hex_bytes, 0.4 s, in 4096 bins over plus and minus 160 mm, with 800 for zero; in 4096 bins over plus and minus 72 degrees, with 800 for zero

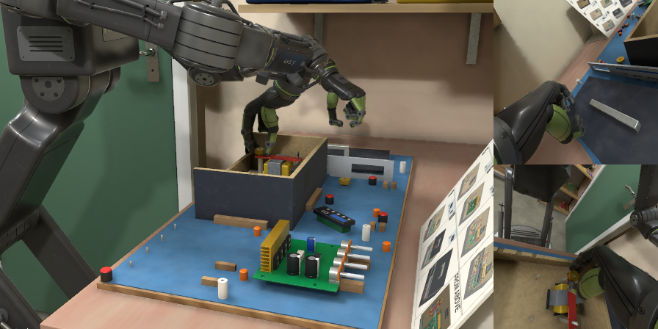R 28 299 1113, -1 100 0, -71 0 70, 21, tips 15 30 124, 24 64 125, 6 68 125, -10 40 66, -21 39 60. L 245 304 1308, 11 98 -13, -67 17 72, 11, tips 18 -28 106, 18 -66 108, 6 -43 74, -10 -40 66, -22 -39 60. Base. Camera 390, 0 29 96, 100 1 0

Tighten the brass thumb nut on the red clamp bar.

800800800800800800FF781991F7957ED79A7D08017767D08018007D980A8007D8800800800800800800E19800800800800800800800800800800800800800800800800800800
